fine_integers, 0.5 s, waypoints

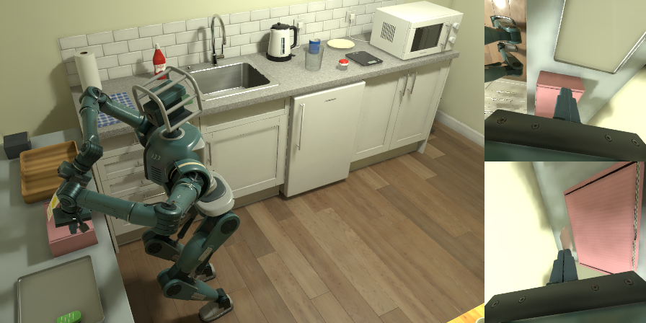R 494 50 1012, 70 -1 -71, -71 1 -70, 0. L 478 248 991, 15 -30 -94, 99 5 14, 0. Base. Camera 390 1397 2000, -35 -73 -59, -90 44 0
49365,5049,101167,-17556,17738,-7324,0,47843,24833,99148,19592,20148,-1606,0,0,0,0

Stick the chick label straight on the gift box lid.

48246,4950,97951,-17728,17419,-7314,0,47864,24773,99140,19585,20144,-1615,0,1,0,0
